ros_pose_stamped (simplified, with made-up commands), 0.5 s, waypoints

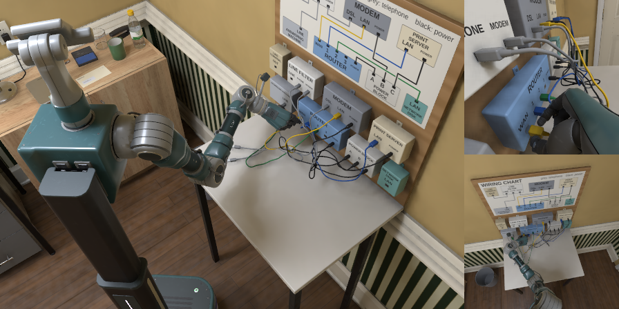R 502 -544 118, 42 -61 -67, -78 -62 7, 8, tips 15 32 124, 15 65 125, 7 45 62, -10 43 56, -22 42 51. Base. Camera -627 -485 1248, 64 11 -76, 8 -99 -8
pose: {position: {x: 0.5023, y: -0.5444, z: 0.1175}, orientation: {x: 0.831, y: -0.383, z: 0.349, w: 0.204}}
gripper: {position: 0.0078}
thumb: {thumb_x: 0.0150, thumb_y: 0.0319, thumb_z: 0.1236}
index: {index_x: 0.0154, index_y: 0.0645, index_z: 0.1251}
middle: {middle_x: 0.0068, middle_y: 0.0448, middle_z: 0.0625}
ring: {ring_x: -0.0099, ring_y: 0.0428, ring_z: 0.0559}
little: {little_x: -0.0219, little_y: 0.0420, little_z: 0.0507}
base: {forward: 0.0000, left: 0.0000, turn_left: 0.000}

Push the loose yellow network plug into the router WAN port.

pose: {position: {x: 0.5001, y: -0.5440, z: 0.1139}, orientation: {x: 0.819, y: -0.379, z: 0.372, w: 0.216}}
gripper: {position: 0.0126}
thumb: {thumb_x: 0.0148, thumb_y: 0.0271, thumb_z: 0.1246}
index: {index_x: 0.0154, index_y: 0.0660, index_z: 0.1251}
middle: {middle_x: 0.0063, middle_y: 0.0432, middle_z: 0.0707}
ring: {ring_x: -0.0098, ring_y: 0.0405, ring_z: 0.0615}
little: {little_x: -0.0210, little_y: 0.0400, little_z: 0.0564}
base: {forward: -0.0001, left: 0.0001, turn_left: 0.000}
